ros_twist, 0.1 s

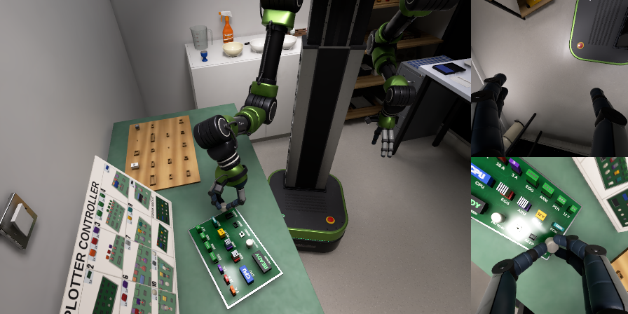R 602 -352 946, 19 -19 -96, -23 -96 14, 8, tips 0 -11 143, 12 14 146, -12 14 146. L 164 221 832, 37 0 -93, -93 0 -37, 126, tips 0 75 145, 12 -74 147, -12 -74 147. Base. Camera 1067 -227 1594, -71 -13 -69, -14 99 -4

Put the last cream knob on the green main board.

right_twist: {linear: {x: 0.090, y: 0.109, z: -0.095}, angular: {x: 0.10, y: 0.49, z: 0.34}}
right_gripper: {position: 0.000}
right_thumb: {thumb_x: 0.000, thumb_y: 0.000, thumb_z: 0.000}
right_index: {index_x: 0.000, index_y: 0.000, index_z: 0.000}
right_middle: {middle_x: 0.000, middle_y: 0.000, middle_z: 0.000}
left_twist: {linear: {x: 0.000, y: 0.000, z: 0.000}, angular: {x: 0.00, y: 0.00, z: 0.00}}
left_gripper: {position: 0.126}
left_thumb: {thumb_x: 0.000, thumb_y: 0.000, thumb_z: 0.000}
left_index: {index_x: 0.000, index_y: 0.000, index_z: 0.000}
left_middle: {middle_x: 0.000, middle_y: 0.000, middle_z: 0.000}
cmd_vel: {linear: {x: 0.000, y: 0.000}, angular: {z: 0.00}}
